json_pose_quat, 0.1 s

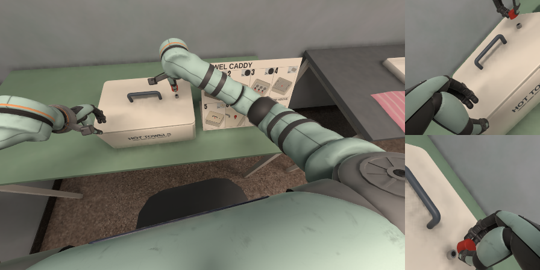R 543 -7 992, 0 -1 -100, 100 9 0, 14, tips 13 25 104, 19 51 104, 4 52 105. L 402 246 1007, -1 0 -100, -100 8 1, 29, tips 13 -19 104, 18 -60 105, 3 -60 105. Base. Camera 98 -13 1404, 45 -12 -88, -22 -97 2
{"right": {"position": [0.543, -0.007, 0.992], "rotation": [0.002, 0.675, 0.738, -0.002], "gripper": 0.014, "thumb": [0.013, 0.025, 0.104], "index": [0.019, 0.051, 0.104], "middle": [0.004, 0.052, 0.105]}, "left": {"position": [0.402, 0.246, 1.007], "rotation": [0.002, 0.678, -0.735, -0.002], "gripper": 0.029, "thumb": [0.013, -0.019, 0.104], "index": [0.018, -0.060, 0.105], "middle": [0.003, -0.060, 0.105]}, "base": [0.000, 0.000, 0.000]}

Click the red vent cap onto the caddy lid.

{"right": {"position": [0.543, -0.007, 0.991], "rotation": [0.002, 0.674, 0.739, 0.000], "gripper": 0.000, "thumb": [0.015, 0.042, 0.099], "index": [0.017, 0.043, 0.101], "middle": [0.003, 0.045, 0.102]}, "left": {"position": [0.402, 0.245, 1.007], "gripper": 0.028}}
